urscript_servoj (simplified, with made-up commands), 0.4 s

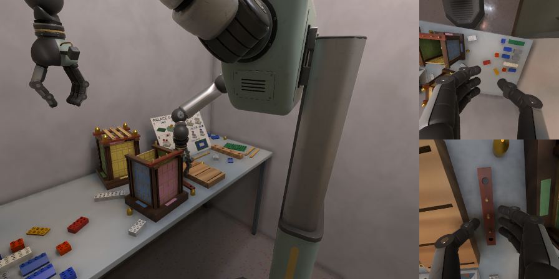R joints 59 29 -102 80 -58 -20 64, 462 -166 43, -2 1 -100, 29 96 0, 33, tips 0 -26 145, 23 25 146, 0 24 146, -23 25 146. L joints 137 49 -131 109 -77 26 45, 500 318 492, 1 -1 -100, 13 99 -1, 31, tips 0 25 145, 23 -23 147, 0 -23 147, -23 -24 147. Torso joints 914. Base. Camera -96 644 604, 42 -84 -34, -89 -46 4
right: servoj([1.0368, 0.5079, -1.7860, 1.3904, -1.0107, -0.3570, 1.1193])
right: rq_move(188)
right: set_thumb([0.000, -0.026, 0.145])
right: set_index([0.023, 0.025, 0.146])
right: set_middle([0.000, 0.024, 0.146])
right: set_ring([-0.023, 0.025, 0.146])
left: servoj([2.3884, 0.8487, -2.2850, 1.8989, -1.3472, 0.4568, 0.7854])
left: rq_move(193)
left: set_thumb([0.000, 0.025, 0.145])
left: set_index([0.023, -0.023, 0.147])
left: set_middle([0.000, -0.023, 0.147])
left: set_ring([-0.023, -0.024, 0.147])
set_torso([0.914])
set_base([0.000, 0.000, 0.0000])

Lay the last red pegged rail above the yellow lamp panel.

right: servoj([1.0030, 0.4773, -1.7960, 1.3274, -0.9688, -0.3559, 1.0845])
right: rq_move(187)
right: set_thumb([0.000, -0.026, 0.144])
right: set_middle([0.000, 0.025, 0.146])
left: rq_move(194)
left: set_thumb([0.000, 0.026, 0.145])
set_base([0.000, 0.000, -0.0001])
